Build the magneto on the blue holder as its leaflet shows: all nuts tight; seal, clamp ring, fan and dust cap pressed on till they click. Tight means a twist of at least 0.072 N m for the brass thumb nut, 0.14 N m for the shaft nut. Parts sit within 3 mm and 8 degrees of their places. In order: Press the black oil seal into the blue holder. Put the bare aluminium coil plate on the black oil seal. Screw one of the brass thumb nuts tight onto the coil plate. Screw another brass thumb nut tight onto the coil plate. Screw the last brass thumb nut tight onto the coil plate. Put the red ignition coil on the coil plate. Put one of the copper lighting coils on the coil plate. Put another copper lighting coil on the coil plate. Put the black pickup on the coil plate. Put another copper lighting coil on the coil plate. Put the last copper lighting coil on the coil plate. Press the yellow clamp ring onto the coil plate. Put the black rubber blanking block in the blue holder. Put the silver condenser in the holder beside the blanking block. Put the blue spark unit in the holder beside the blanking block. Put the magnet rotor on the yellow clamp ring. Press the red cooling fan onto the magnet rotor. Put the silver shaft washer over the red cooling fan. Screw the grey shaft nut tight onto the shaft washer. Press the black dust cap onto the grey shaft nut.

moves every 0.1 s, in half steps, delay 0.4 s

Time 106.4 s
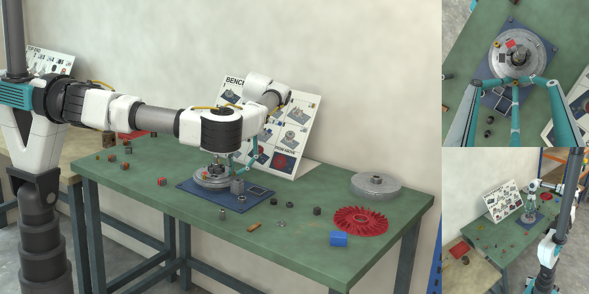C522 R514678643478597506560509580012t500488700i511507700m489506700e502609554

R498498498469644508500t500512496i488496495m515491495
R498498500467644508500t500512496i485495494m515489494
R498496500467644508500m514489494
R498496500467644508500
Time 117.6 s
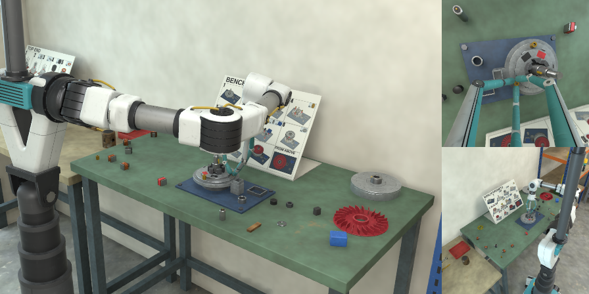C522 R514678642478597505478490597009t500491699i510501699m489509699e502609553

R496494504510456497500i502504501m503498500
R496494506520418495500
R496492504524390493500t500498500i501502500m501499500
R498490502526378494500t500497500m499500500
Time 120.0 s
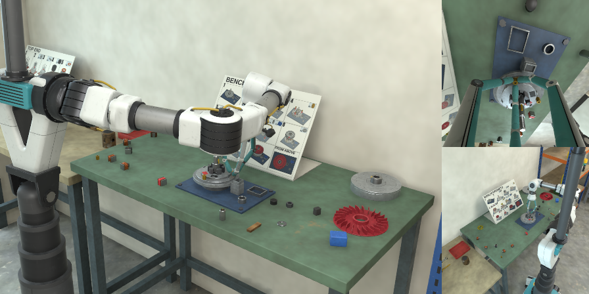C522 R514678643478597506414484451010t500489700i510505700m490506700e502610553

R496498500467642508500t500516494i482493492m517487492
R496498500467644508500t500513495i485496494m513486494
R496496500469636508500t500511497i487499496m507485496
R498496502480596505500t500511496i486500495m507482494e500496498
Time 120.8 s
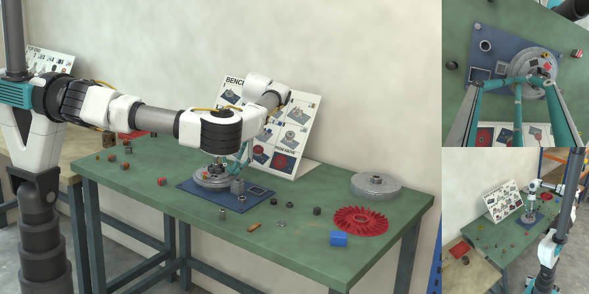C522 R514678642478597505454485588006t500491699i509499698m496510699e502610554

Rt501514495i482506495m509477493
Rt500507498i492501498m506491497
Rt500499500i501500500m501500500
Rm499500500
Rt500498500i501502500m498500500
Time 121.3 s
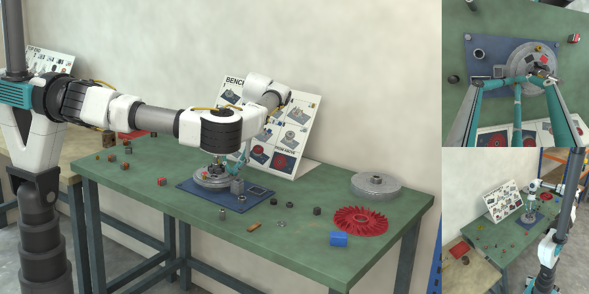C522 R514678642478597506462486591007t500490699i510499698m496511699e502609553

Rt500498500i501503500m497500500
Rt500498500i502503500m497501500
Rt500497500i502503500m497501500
Rt500499500
Rt500499500i501503500m497499500
Ri500503501m497497500
R496496500504476498500i500504501m497497500
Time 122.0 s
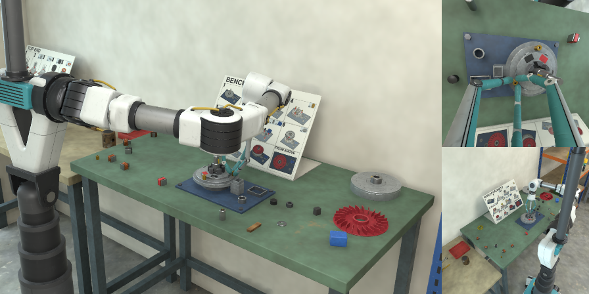C522 R514678643478597506462486591012t500487699i512501699m493511699e502609553

R496496500514432495500
R498494500524390493500m499499500
R498492500531368492500i500501500m499499500
R498492498531360492500
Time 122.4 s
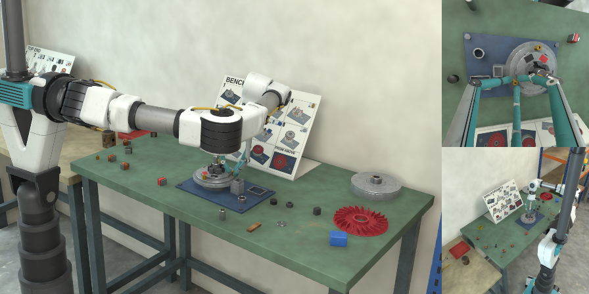C522 R514678643478597506461486591016t500486699i513505699m489510699e502609553

R496494500531358490500
R496494500533358490500
R496496500533358492500
R498498498526378494500
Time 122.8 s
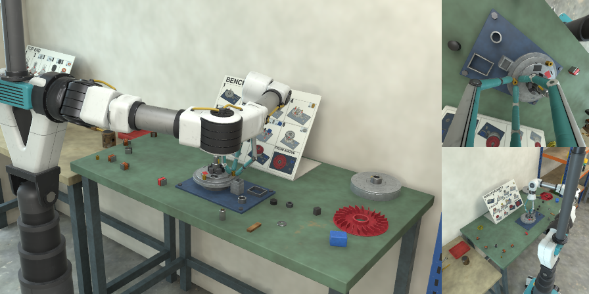C522 R514677643478597506411478540016t500485699i513507699m488508699e502609554

R498504500520412495500
R498504500512448497500
R496502500
R496500500502490498500
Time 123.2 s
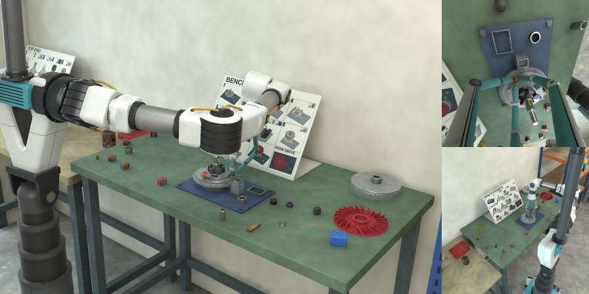C522 R514677643478597506407481467016t500485699i513507699m487508699e502610553

R496498500
hold
hold
hold
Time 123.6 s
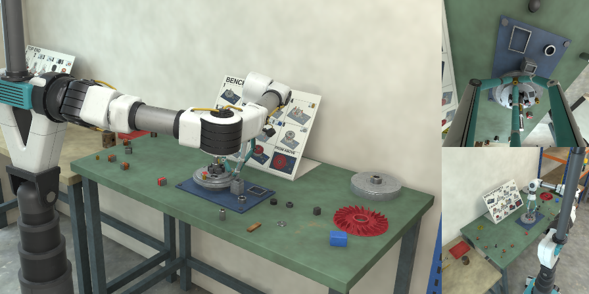C522 R514678643478597506422486439016t500485699i513507699m487508699e502610554

hold
R498498500498510500500t500505500i496498500m504497500
R498498500494526502500
R498498500486564503500t500505500i496498500
R498498500478602507500t500499500i495498500m501500500e502492500
R496498498471628508500t500504498i495497498m505497498
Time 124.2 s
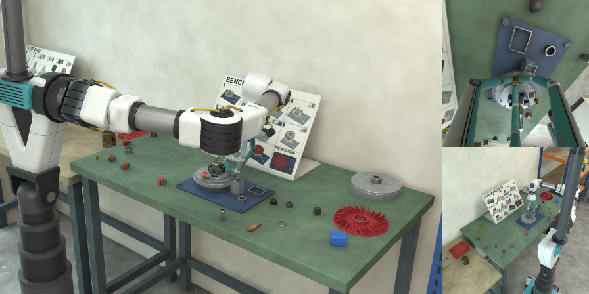C522 R514678643478597506422486439015t500486699i512507699m488507699e502610554

R498498498469638508500t500510496i489494495m510492495
R496498500467642508500t500516494i483492492m516488492
R496498500467642508500i482494493m515487493
R496496500467644508500t500509497i487499496m508488496
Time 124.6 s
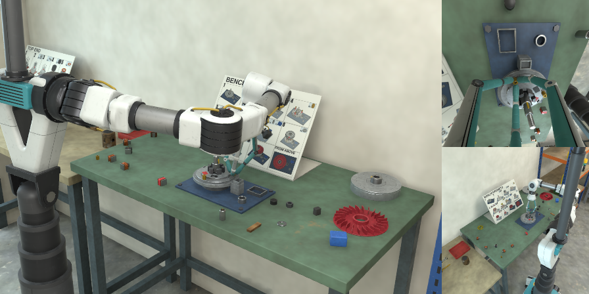C522 R514678643478597506405480476010t500488700i510505700m491507700e502610554

R496496500469636508500i485501495m506485496
R498496502480598505500t500510497i486502496m505482496
Rt500509497i487505496m505482495
Rt500510497i486506496m505482495
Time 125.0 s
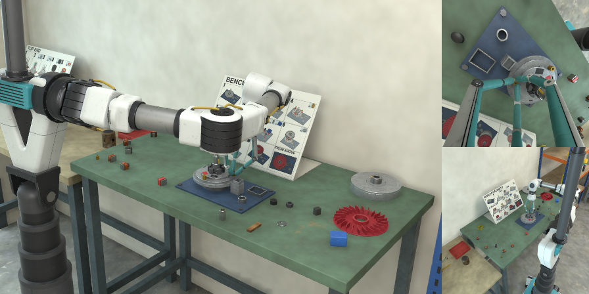C522 R514678642478597506427480565006t500491698i509500699m495510698e502609554

Rt500511496i483506495m506480494
Rt500513496i481505495m508478493
Ri480506494m509478492
R498496500500500500500t500507498i491501498m506491497
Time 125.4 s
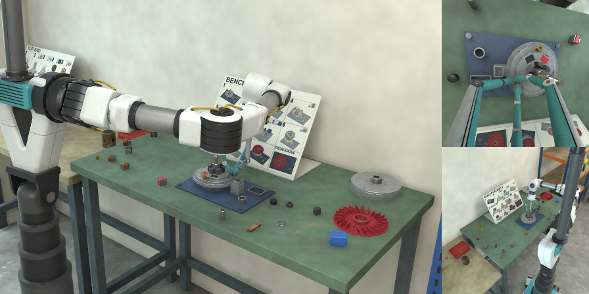C522 R514678642478597506461486591006t500491699i509499699m495509699e502609553

Rt500499500i501500500m501500500
Rm499500500
Rt500498500i501502500m498500500
Rt500498500i501503500m497500500
Rt500497500i502503500m497501500
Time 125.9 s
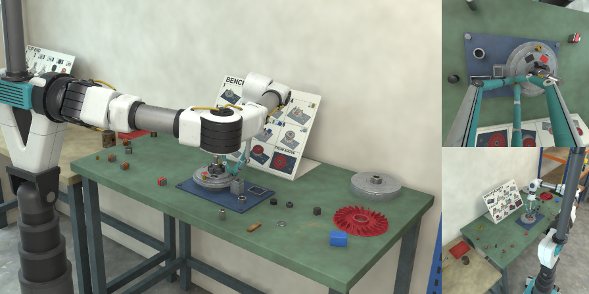C522 R514678642478597506461486591006t500491699i509499699m495509699e502609553

R496498500t500493500i506507500m492502500
Ri505507500m492500500
Ri503506500
Ri500503500
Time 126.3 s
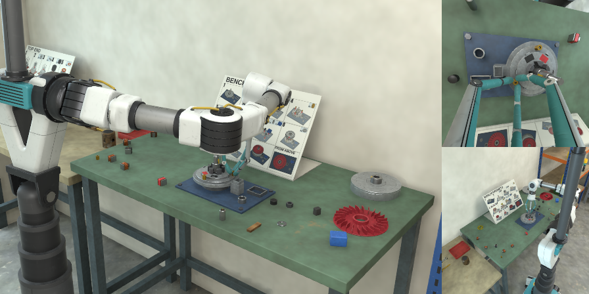C522 R514678643478597506461486591011t500488699i512500699m493510699e502609553

R496496500i500502501
R496492500i500503501m499499501
R496488500
R498484500
R498464500
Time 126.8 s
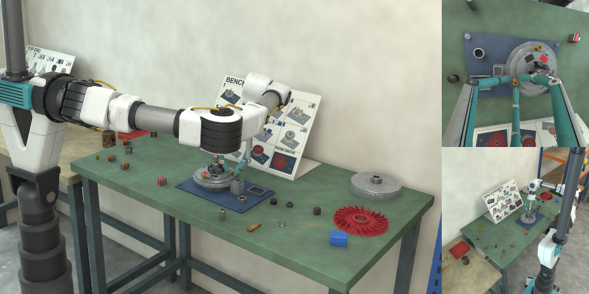C522 R514678643478597506461486591024t500481699i516507699m485510699e502609553

R498432500
R494400502500496498500i500499500
R490378503502488498500
R467388512502478496500
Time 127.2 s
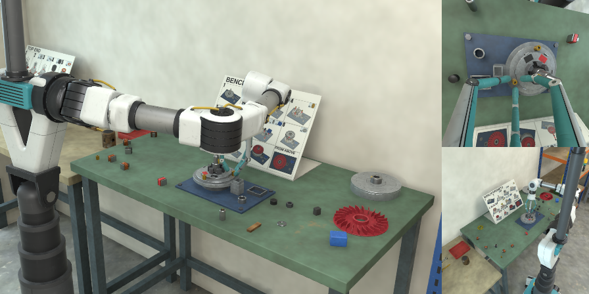C522 R514677643478597506461486591025t500481699i516510700m484509700e502609553

R434416528504468494500
R399452546506460492500
R372476558506456492500
R360494564506452492500e516510559
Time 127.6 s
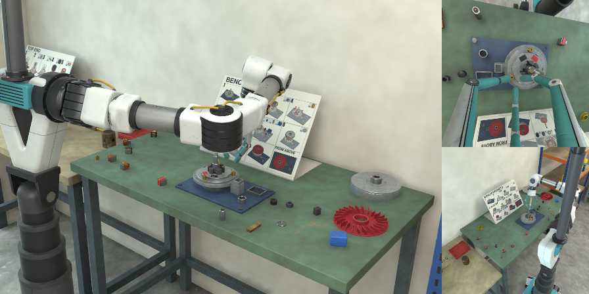C522 R514660643479598506458485589025t500481699i516509700m484509700e503607556

R354506565506448492500
R354518567508446492500
R354526567508442492500
R356532565506438492500
